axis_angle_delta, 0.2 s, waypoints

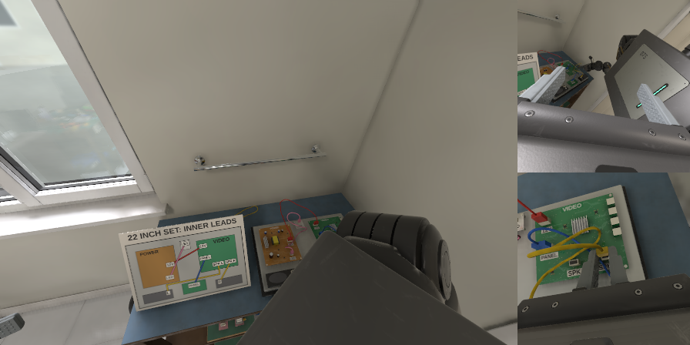R 112 -668 84, 56 -40 -73, -58 -81 0, 16. L 309 128 534, -26 -96 -7, -90 21 38, 110. Base. Head -46 38. Camera 110 -62 785, 55 -57 -61, -72 -70 0

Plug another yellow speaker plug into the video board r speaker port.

right position: 0.0 0.0 0.0; rotation: 0.78 0.61 0.12 0.3; gripper: 0.0
left position: 0.0 0.0 0.0
base: 0.0 0.0 0.0
